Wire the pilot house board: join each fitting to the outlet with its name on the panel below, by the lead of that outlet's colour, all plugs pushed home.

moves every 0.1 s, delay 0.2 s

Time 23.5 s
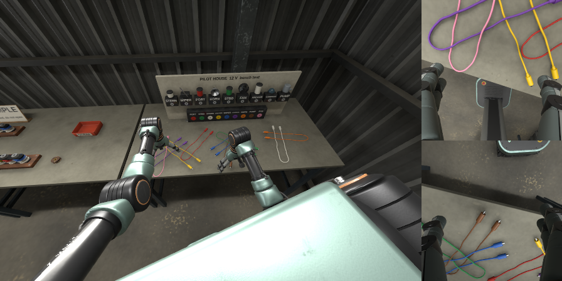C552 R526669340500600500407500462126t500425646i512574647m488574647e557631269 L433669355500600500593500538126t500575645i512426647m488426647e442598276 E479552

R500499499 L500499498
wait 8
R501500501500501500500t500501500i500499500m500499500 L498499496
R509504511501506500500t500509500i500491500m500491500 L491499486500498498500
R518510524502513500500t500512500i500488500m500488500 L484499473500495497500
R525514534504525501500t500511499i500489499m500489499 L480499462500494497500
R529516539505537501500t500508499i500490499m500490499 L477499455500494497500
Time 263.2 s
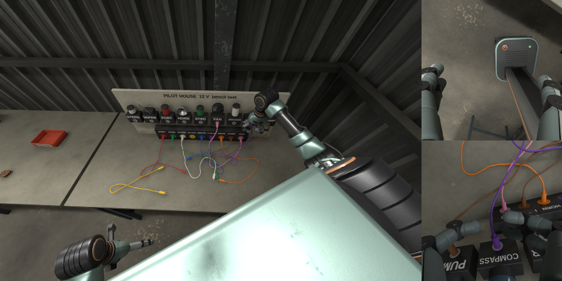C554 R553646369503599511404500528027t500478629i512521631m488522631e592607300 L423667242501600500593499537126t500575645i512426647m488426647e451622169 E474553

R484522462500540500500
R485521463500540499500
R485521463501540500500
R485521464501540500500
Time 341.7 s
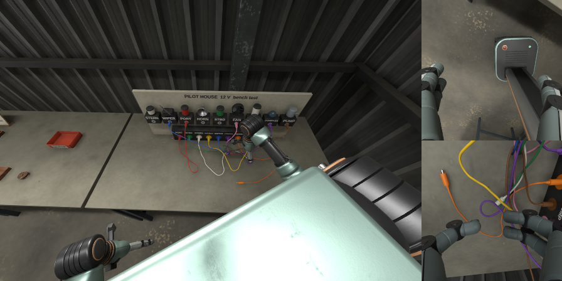C554 R549660345516599506502494600027t500478629i512521630m488522631e587620280 L423667242501600500593499537126t500575645i512426647m488426647e451622169 E474553

R534531478499516501500
R519532486500510501500
R505527495
R499516499
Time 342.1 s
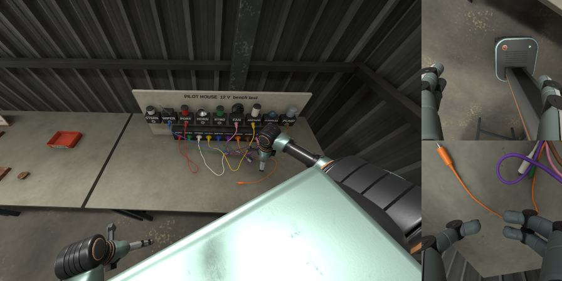C554 R566671334515599495532500595027t500478629i512521630m488522631e609602278 L423667242501600500593499537126t500575645i512426647m488426647e451622169 E474553

hold
hold
hold
hold
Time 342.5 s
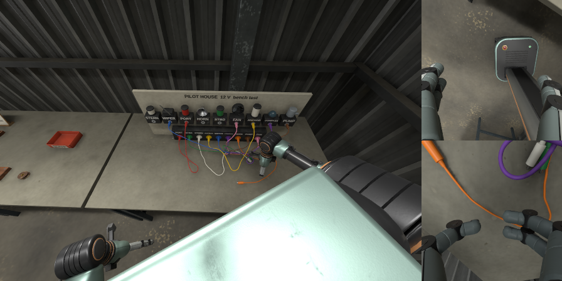C554 R568679333514599494536500593027t500478629i512521630m488522631e608606274 L423667242501600500593499537126t500575645i512426647m488426647e451622169 E474553

Rt500494506i500506506m500506506
Rt500480515i500522515m500522515
Rt500460516i500540516m500540516
Rt500461510i500544509m500543509
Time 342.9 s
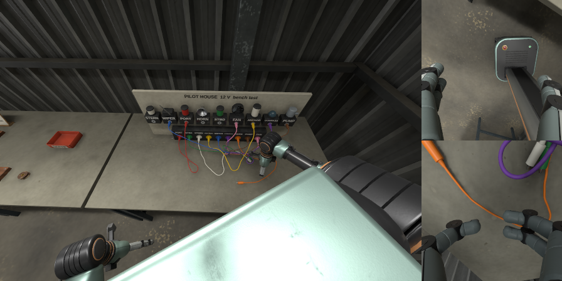C554 R568679333514599494536500593030t500476631i512523632m488523632e607606274 L423667242501600500593499537126t500575645i512426647m488426647e451622169 E474553

Rt500469501m500529501
Rt500484498i500514498m500514498
hold
hold
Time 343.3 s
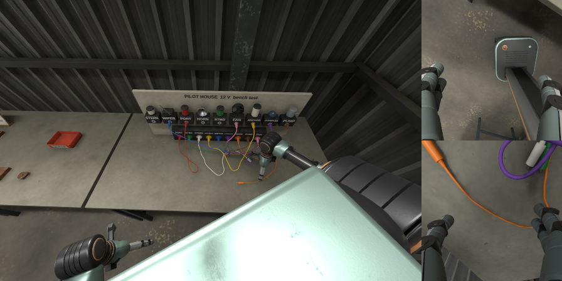C554 R568679333514599494536500593121t500432647i512570648m488569648e607606274 L423667242501600500593499537126t500575645i512426647m488426647e451622169 E474553

R499490499500497500500t500504500i500496500m500496500
R499482499500493500500t500512500i500488500m500488500
R500482499500483500500t500512500i500489500m500488500
R500486499500474500500t500510499i500490499m500490499
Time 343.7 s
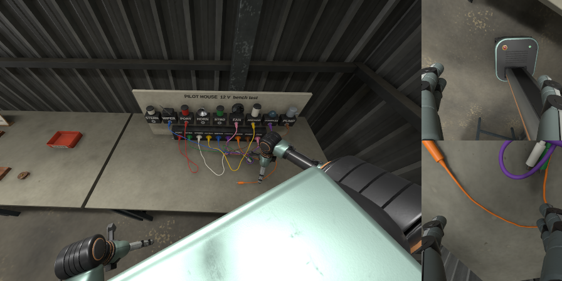C554 R568677333514599495534500594126t500427646i512573647m488572647e608604275 L423667242501600500593499537126t500575645i512426647m488426647e451622169 E474553

R499487499500471500500t500507499i500490499m500489499
R499488499500472500500t500505500i500489500m500489500
R500490498500477500500t500505500i500488500m500488500
R500492499500484500500t500506500i500488500m500487500
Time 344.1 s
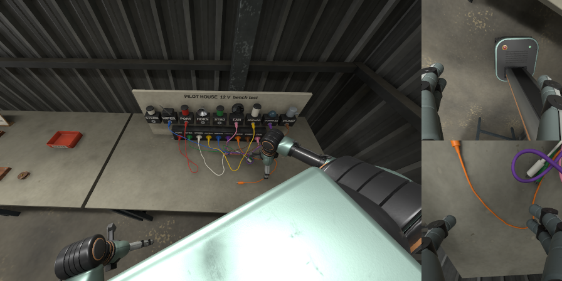C554 R568671333515599500502500600099t500441645i512557647m488557646e613597278 L423667242501600500593499537126t500575645i512426647m488426647e451622169 E474553

R499495499500491501500t500508500i500488500m500488500
Rt500509500i500488500m500488500
R500499499500500500500t500509500i500488500m500488500
Rt500509500i500488500m500488500
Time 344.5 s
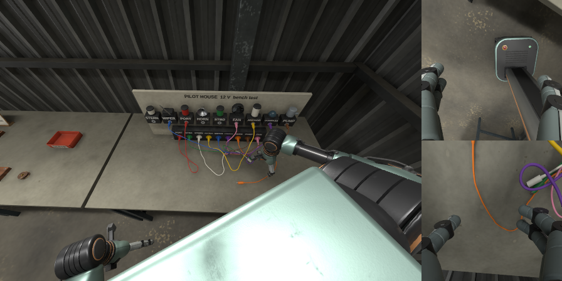C554 R568668333514599504477500597078t500448645i512543647m488542646e617590280 L423667242501600500593499537126t500575645i512426647m488426647e451622169 E474553

Rt500509500i500488500m500488500
Rt500511500i500489500m500490500
Rt500512500i500495500m500495500 B499502503
Rt500512500i500496500m500497500 B494508513
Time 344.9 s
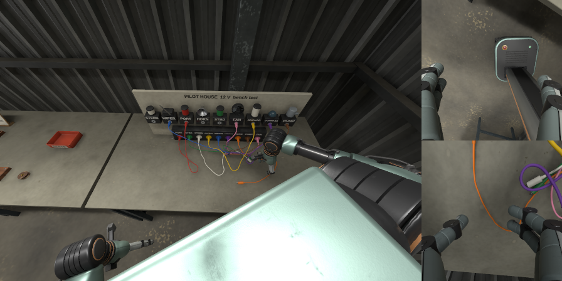C554 R568668333514599503477500597052t500459646i512529647m488528647e618589281 L423667242501600500593499537126t500575645i512426647m488426647e451622169 E474553

R499498499t500512500 B486517529
Rt500507498i500492498m500492498 B478526545
Rt500502500i500499500m500499500 B472533558
Rt500508498i500494499m500495499 B468537565
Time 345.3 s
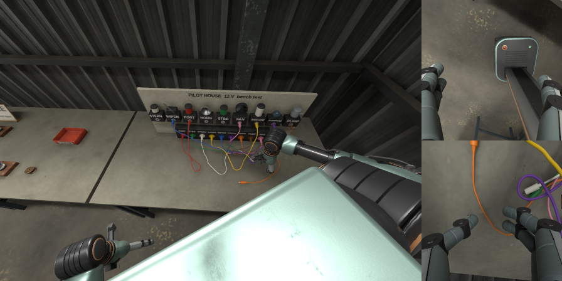C554 R567668332514599503477500597031t500474646i512522647m488522647e616589278 L422667241501600500593499537126t500575645i512426647m488426647e449622167 E474553

Rt500520493i500487496m500487496 B466539569
Rt500500501i500502501m500503501 B468538566
B471534559
R502501501 B478526547
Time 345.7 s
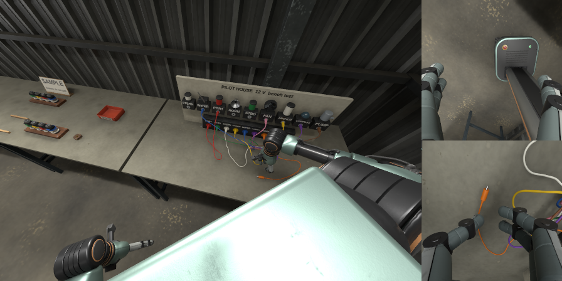C554 R568667333515599504477500597013t500485643i512514645m488514645e619589281 L423667242502600500593498537126t500575645i512426647m488426647e452622169 E474553

B485517532
Ri500502500m500501500 B493508516
hold
hold
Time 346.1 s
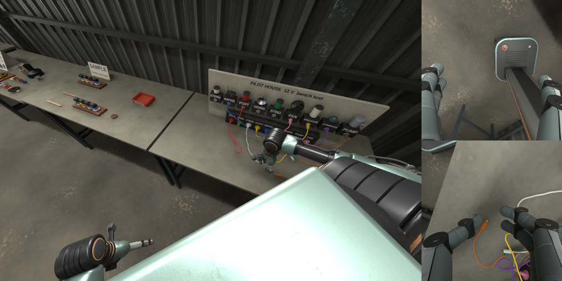C554 R568667334515599504477500597025t500479646i512520647m488521647e619590282 L424667243502600501593498537126t500575645i512426647m488426647e452622171 E474553

hold
hold
hold
hold
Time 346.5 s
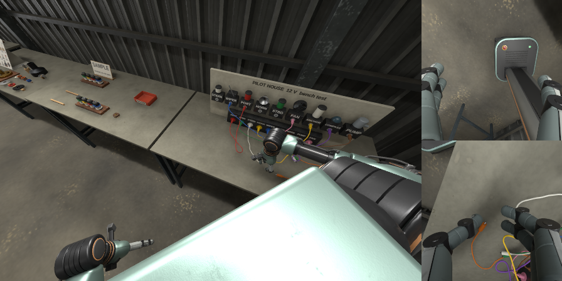C554 R568668333514599503477500597026t500478646i512521647m488521647e617589280 L423667242501600500593499537126t500575645i512426647m488426647e450622168 E474553

hold
hold
hold
R504498514500495501500
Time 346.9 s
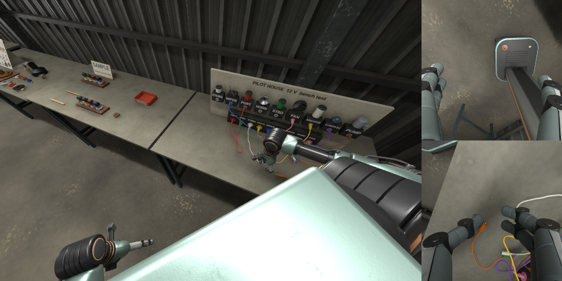C554 R568667333514599504477500597026t500478646i512521647m488521647e618589281 L423667243501600500593499537126t500575645i512426647m488426647e451622170 E474553

R508495527500488502500
R510494535499479503500
R511493538498470504500
R510494536498467504500
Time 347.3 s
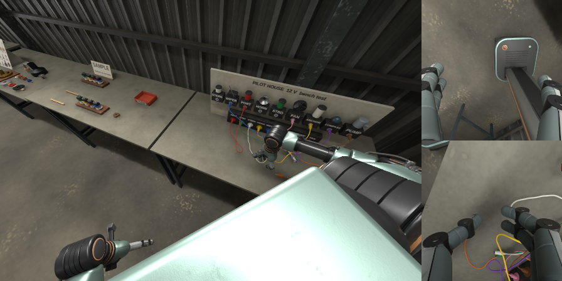C554 R569667339512599504469500595026t500478646i512521647m488521647e618587284 L423667242501600500593499537126t500575645i512426647m488426647e451622169 E474553

R510496532498467504500
R509501530497468504500
R508507527497471503500
R505520520497475502500
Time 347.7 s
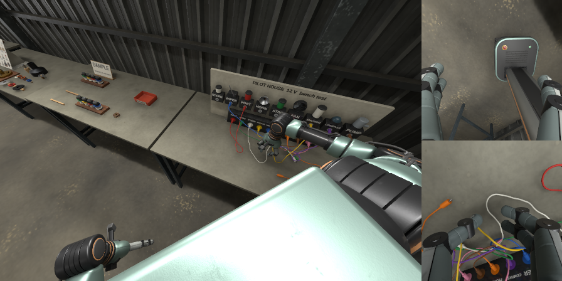C554 R574665354504600504430500572026t500478646i512521647m488521647e616586289 L423667242501600500593499537126t500575645i512426647m488426647e451622169 E474553

R503531513498479501500
R500534505499487500500
R500527500
R500515498
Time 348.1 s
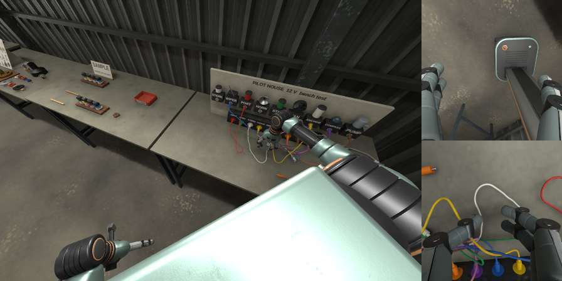C554 R576673363499600500409499542026t500478646i512521647m488521647e605600291 L423667242501600500593499537126t500575645i512426647m488426647e451622169 E474553

hold
hold
hold
R500511497500499500500t500501500i500499500m500499500
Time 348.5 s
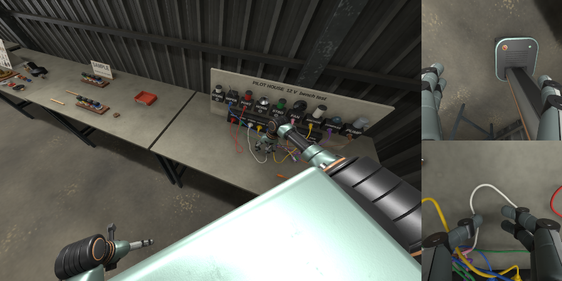C554 R576681364500600500407500538026t500478646i512521647m488521647e601606290 L423667242501600500593499537126t500575645i512426647m488426647e451622169 E474553

R503522495500498500500t500505499i500497499m500497499
R514524492500497500500t500501500i500499500m500499500
R525519490500496500500i500499500m500499500
R524518491t500499500
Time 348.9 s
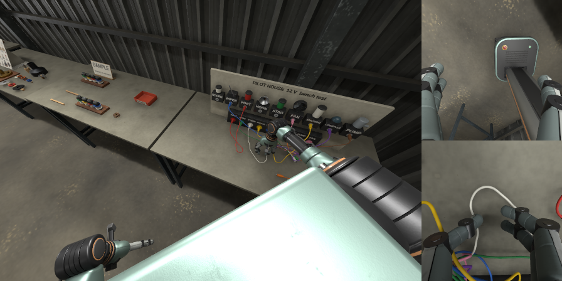C554 R577686363500600500407500537023t500480645i512520647m488520646e599608289 L423667242501600500593499537126t500575645i512426647m488426647e451622169 E474553

R515516494
R505511497
R500506499501500499500
hold
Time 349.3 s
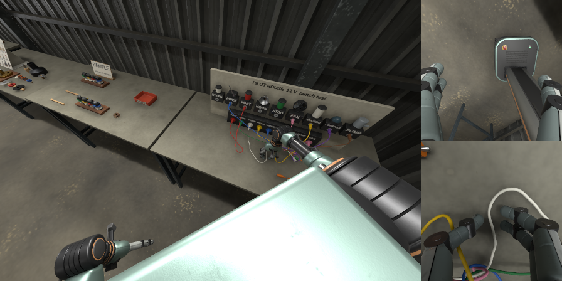C554 R586694360499600499406500533022t500480645i512519646m488519646e600608287 L423667242501600500593499537126t500575645i512426647m488426647e451622169 E474553

R499500499
hold
Rt500504500i500496500m500496500
hold
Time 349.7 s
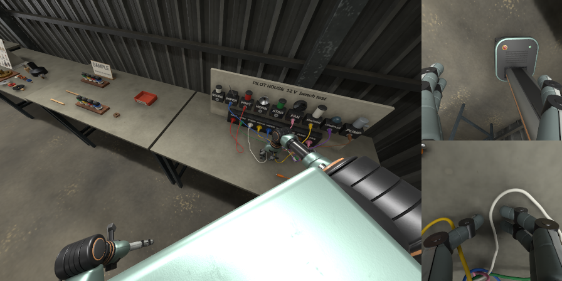C554 R586696360500600500406500533022t500480645i512519646m488519646e599609287 L423667242501600500593499537126t500575645i512426647m488426647e451622169 E474553

Rt500504500i500495500m500495500
Rt500505500i500495500m500495500
Ri500495500m500495500
Rt500505500i500495500m500495500
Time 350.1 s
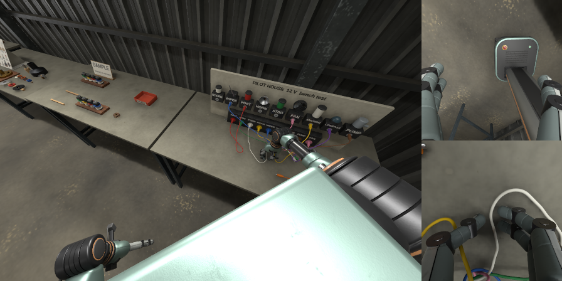C554 R586696360500600500406500533016t500483645i512516646m488515646e599609287 L423667242501600500593499537126t500575645i512426647m488426647e451622169 E474553

Rt500505500i500495500m500495500
Rt500505500i500495500m500495500
Rt500505500i500495500m500495500
Rt500506500i500495500m500495500
